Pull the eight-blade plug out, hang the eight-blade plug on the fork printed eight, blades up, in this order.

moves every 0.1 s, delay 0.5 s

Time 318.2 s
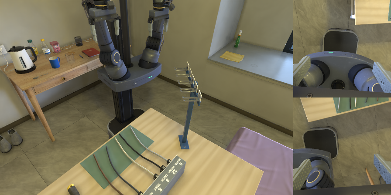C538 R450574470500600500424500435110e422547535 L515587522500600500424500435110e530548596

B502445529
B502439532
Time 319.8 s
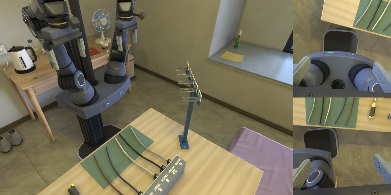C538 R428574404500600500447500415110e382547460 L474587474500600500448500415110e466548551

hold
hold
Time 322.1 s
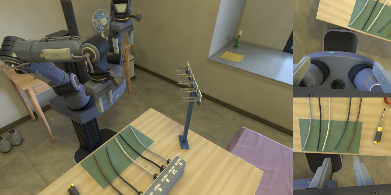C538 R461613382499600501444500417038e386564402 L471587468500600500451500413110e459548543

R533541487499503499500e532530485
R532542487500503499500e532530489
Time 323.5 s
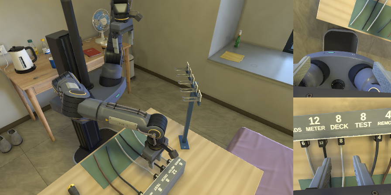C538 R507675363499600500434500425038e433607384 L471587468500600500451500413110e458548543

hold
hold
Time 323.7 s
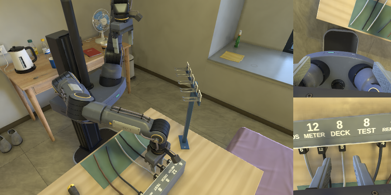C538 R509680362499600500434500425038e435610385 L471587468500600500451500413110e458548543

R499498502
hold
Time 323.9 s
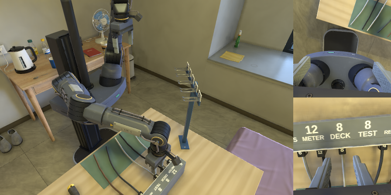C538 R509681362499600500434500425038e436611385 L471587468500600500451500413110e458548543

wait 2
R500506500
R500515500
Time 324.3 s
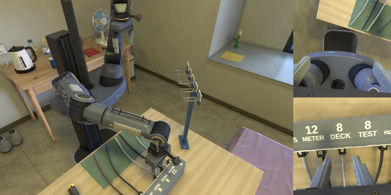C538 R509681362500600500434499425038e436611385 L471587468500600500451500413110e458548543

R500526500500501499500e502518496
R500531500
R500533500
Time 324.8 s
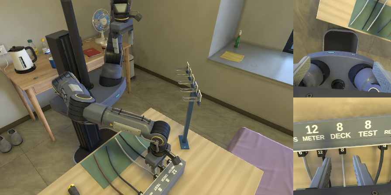C538 R510682362500600500434500425038e436611385 L471587468500600500451500413110e458548543

R500520500500500500462
R499514501
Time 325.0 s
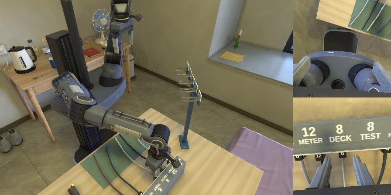C538 R510687361500600500434500425038e436614384 L471587468500600500451500413110e458548543

R500508501
R500504501
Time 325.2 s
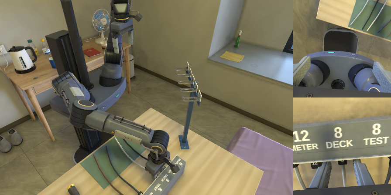C538 R510694361500600500433500425038e436619384 L471587468500600500451500413110e458548543

hold
R499499501
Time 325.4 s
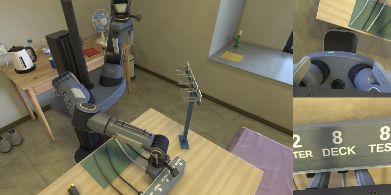C538 R510701361500600500433500425038e437622384 L471587468500600500451500413110e458548543

hold
hold
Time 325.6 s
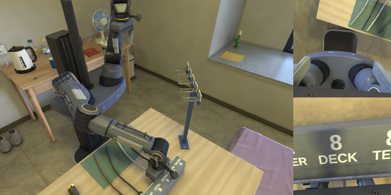C538 R510704361500600500433500425038e438624384 L471587468500600500451500413110e458548543

hold
R498499502
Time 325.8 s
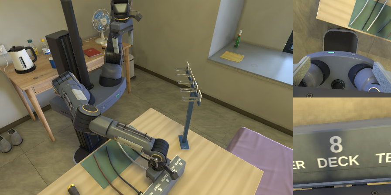C538 R510705361500600500433500425018e438625384 L471587468500600500451500413110e458548543

R496499504
R494499506
R491499508
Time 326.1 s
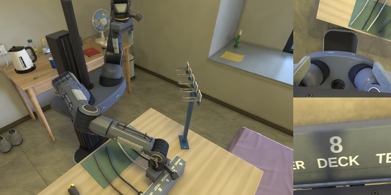C538 R510705361500600500433500425017e438625384 L471587468500600500451500413110e458548543

R488499511
R487499512
R490499510
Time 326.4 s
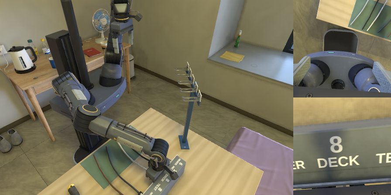C538 R510705361500600500433500425017e438624384 L471587468500600500451500413110e458548543

R493499506e494501496
R496499504
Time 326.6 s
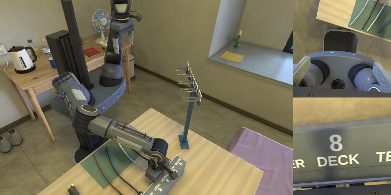C538 R510705361501600499433500425017e437624383 L471587467500600500451500413110e458548543

hold
hold
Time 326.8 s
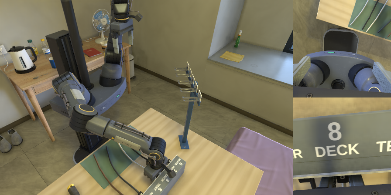C538 R507705364500600500433500425017e435622382 L470587468500600500451500413110e458548543

hold
R498492502
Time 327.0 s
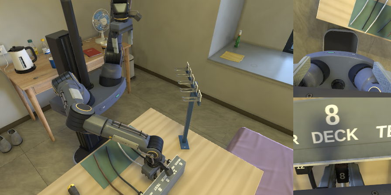C538 R505705365500600500433500425017e433621381 L470587468500600500451500413110e458548543

R497483504499500499500
R495471507497498497500
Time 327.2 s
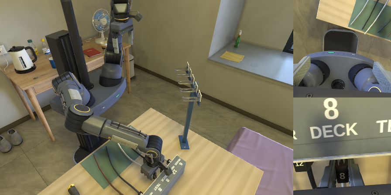C538 R505705366500600500433500425017e432621381 L471587468500600500451500413110e458548543

R494463509495496494500
R495459510493494491500
R496461510491493488500e472466499
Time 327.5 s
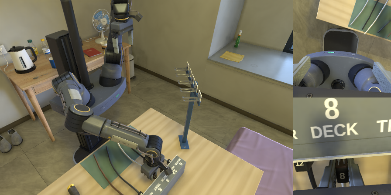C538 R505705366500600500433500425017e432621381 L471587468500600500451500413110e458548543

R497461512490492486500e470467501
R498461513490492486500e471468504
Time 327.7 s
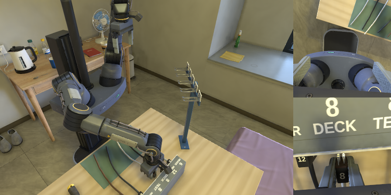C538 R504702366501600500433500425017e431618380 L471587468500600500451500413110e458548543

R499461515491492486500e473469506
R499462516492492486500e474471508
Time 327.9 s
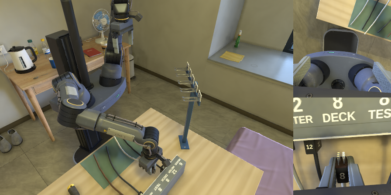C538 R503694368505600496436500423017e426611380 L471587468500600500451500413110e458548543

R500462517492492485500e474472510
R500462518492492485500e475474512
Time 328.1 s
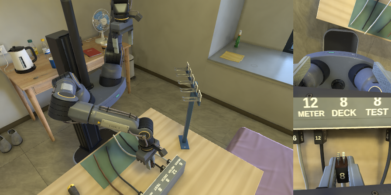C538 R502686370514598490440500420017e420603379 L471587468500600500451500413110e458548543

R501461520492492485500
R501462520493492485500
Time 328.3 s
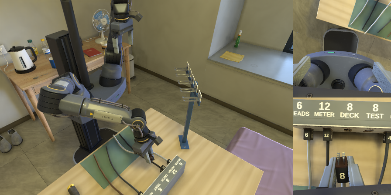C538 R502678372525595483445500417017e413596380 L471587468500600500451500413110e458548543

R502463521494492484500
R502464522494492484500e480482515
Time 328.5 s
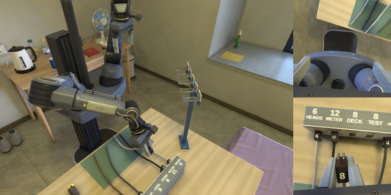C538 R502670376536591479450500414017e408589382 L471587468500600500451500413110e458548543

R504463524494492484500e481485513
R505463525495492484500e483490510
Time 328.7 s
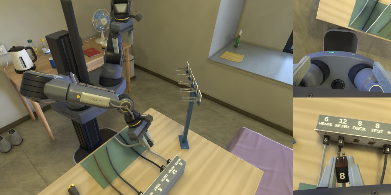C538 R502662379547585476455500411017e402583385 L471587468500600500451500413110e458548543

R505464526496492484500
R506464526496492484500
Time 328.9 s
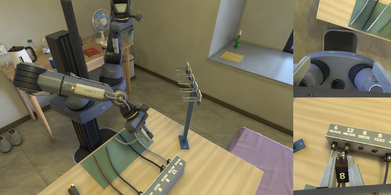C538 R502654383558578475460500408017e397578388 L471587468500600500451500413110e458548543

R508465526496492483500
R509465526496492483500
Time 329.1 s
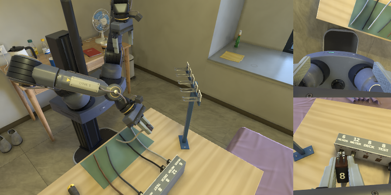C538 R503646388568569475466500406017e393573392 L471587468500600500451500413110e458548543

R510466526497492483500
R512466527498492483500
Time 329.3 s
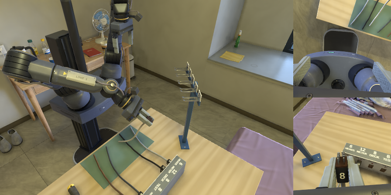C538 R504639393577560477471500404017e389571394 L471587468500600500451500413110e458548543

R515466527498492482500
R518467527499492482500
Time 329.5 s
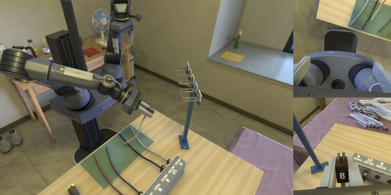C538 R505631399585549480477500403017e386571395 L471587468500600500451500413110e459548543

R523470525499493484500e532546475
R527473523499494486500e540547480
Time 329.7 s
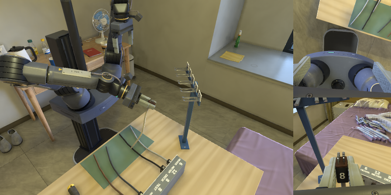C538 R507624404591538484483500401017e384575391 L471587468500600500451500413110e459548543

R527480517500496492500e538535489
R525486511500498496500
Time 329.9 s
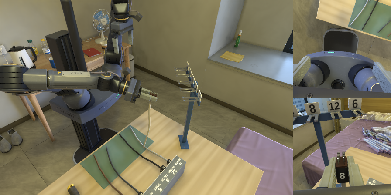C538 R510617410596526489489500401017e385582385 L471587468500600500451500413110e459548543

R518491507
R512495504
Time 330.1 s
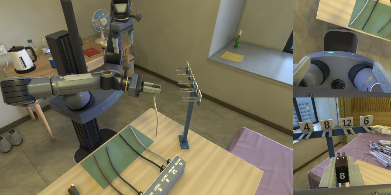C538 R514610415599514495495500400017e389591380 L471587468500600500451500413110e459548543

hold
R501499501
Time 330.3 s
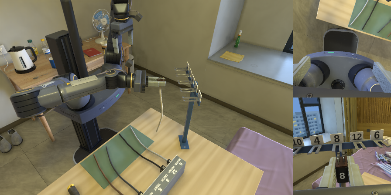C538 R520604420600503499499499400017e397600375 L471587468500600500451500413110e458548543

hold
hold
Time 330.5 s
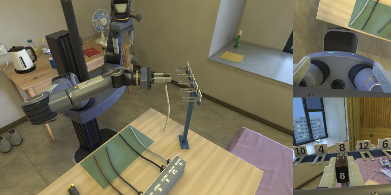C538 R526601422600500501501500400017e405604375 L471587468500600500451500413110e458548543

hold
hold
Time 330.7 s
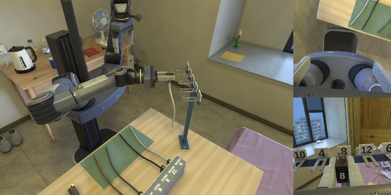C538 R529600423600500501501499400017e408604375 L471587468500600500451500413110e458548543

R505500500
R510500499
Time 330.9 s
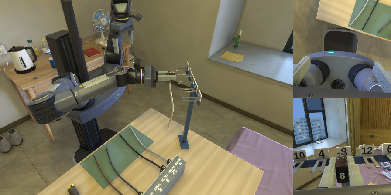C538 R529600423600500501501499400017e408604375 L471587468500600500451500413110e458548543

R513500499500499500500
R514500499
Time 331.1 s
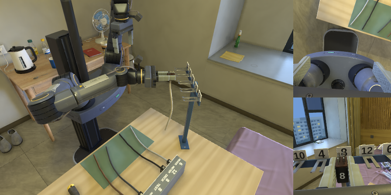C538 R529600423600500501501499400017e408604375 L471587468500600500451500413110e458548543

R515500500
R515500501
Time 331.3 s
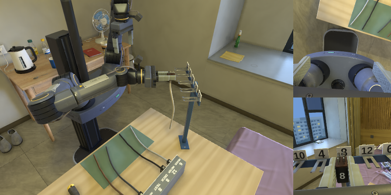C538 R529600423600500501501499400017e408604375 L471587468500600500451500413110e458548543

R515500502
R514500501
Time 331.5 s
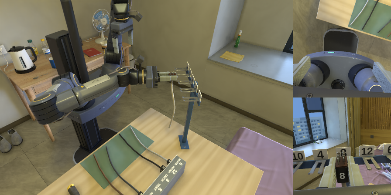C538 R531600422600500501501499400017e410605376 L471587468500600500451500413110e458548543

R512500501
R511500502
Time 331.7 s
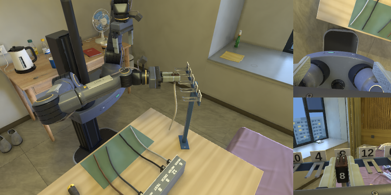C538 R535600422600500502502500400017e412605376 L471587468500600500451500413110e458548543

R508502502
R504504501
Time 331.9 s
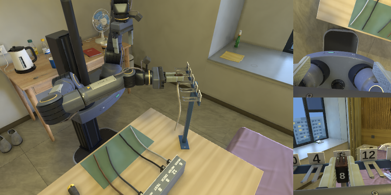C538 R538600421600500502502500400017e415606377 L471587468500600500451500413110e458548543

R501504501
R499503501
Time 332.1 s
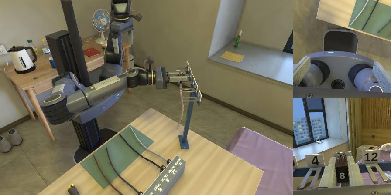C538 R541601422600500502502500400017e418607377 L471587468500600500451500413110e458548543

R499502501
hold
